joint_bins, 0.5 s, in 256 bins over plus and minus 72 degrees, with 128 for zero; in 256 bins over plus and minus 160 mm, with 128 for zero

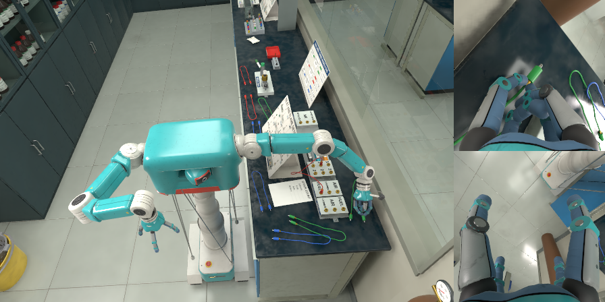R joints 90 43 -52 103 102 -110 -8, 401 -120 1186, 0 0 -100, 0 100 0, 126, tips 0 -73 123, 72 0 123, 0 72 123, -72 0 123. L joints 18 96 -99 53 40 52 -117, 229 800 888, 62 -6 -78, 78 -5 63, 0, tips 0 -16 97, 12 0 124, 0 16 73, -1 0 119. Torso joints 512. Base. Camera 942 216 2226, -67 -4 -74, 4 100 -8

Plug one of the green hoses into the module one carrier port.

128 128 128 128 128 128 128 255 128 128 128 128 128 128 128 128 128 128 128 128 134 134 126 131 114 128 141 0 128 128 128 128 128 128 128 128 128 128 128 128 128 128 128 128
